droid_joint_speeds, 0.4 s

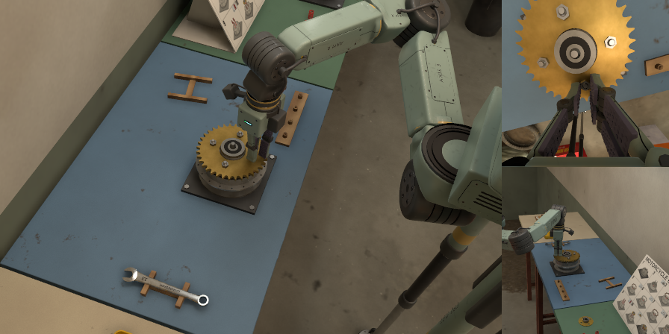R joints 68 106 -73 129 -67 93 72, 576 0 110, 0 0 -100, -15 -99 0, 13. Torso joints 618. Base. Camera 337 621 903, 23 -57 -79, -89 -46 8

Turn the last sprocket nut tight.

[-0.01, 0.01, -0.01, -0.01, 0.01, -0.02, 1.00, 0.77, -0.001, 0.000, 0.000, 0.000]
